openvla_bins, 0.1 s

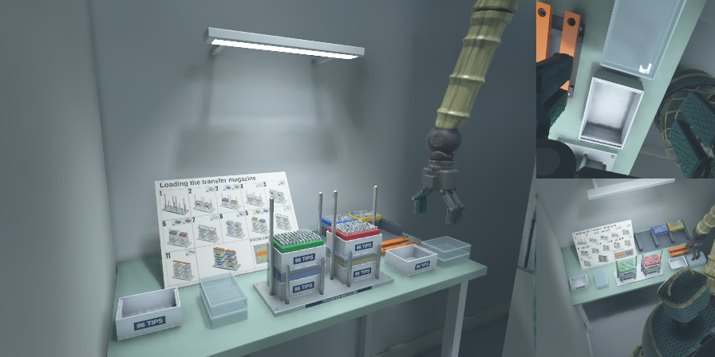R 508 115 887, 0 98 19, 41 17 -90, 98. Base. Camera 423, 0 -98 -18

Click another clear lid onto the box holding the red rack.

139 138 134 128 128 128 224 128 128 128
